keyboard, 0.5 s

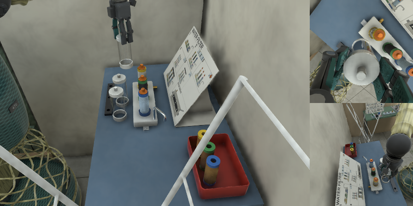R -146 428 982, 0 100 0, 54 1 -84, 56. Camera 721, -2 63 78, 100 3 0

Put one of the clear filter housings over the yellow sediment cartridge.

> d59 r21 s6 q54 x13
